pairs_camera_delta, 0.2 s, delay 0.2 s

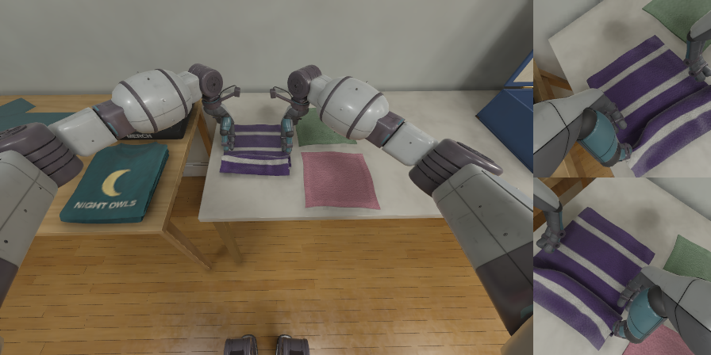R 82 -117 782, -3 96 27, -7 -27 96, 30, tips 21 33 153, 30 83 155, 6 84 155. L -155 -124 785, 4 96 28, -6 28 -96, 31, tips 21 -33 153, 30 -84 154, 6 -84 154. Base. Head 0 54. Camera 624, 0 -58 -81

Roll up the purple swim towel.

R: position x=+0 y=-8 z=-9 rotation rx=+6.4 ry=-0.1 rz=+0.1 grip=+6 thumb thumb_x=+1 thumb_y=-4 thumb_z=+0 index index_x=+0 index_y=+3 index_z=+0 middle middle_x=+0 middle_y=+3 middle_z=+0 | L: position x=+0 y=-9 z=-10 rotation rx=+6.3 ry=+0.3 rz=-0.3 grip=+5 thumb thumb_x=+0 thumb_y=+3 thumb_z=+0 index index_x=+0 index_y=-2 index_z=+0 middle middle_x=+0 middle_y=-2 middle_z=+0 | base forward=+0 left=+0 turn_left=+0.0 | head pan=+0.0 tilt=+0.1
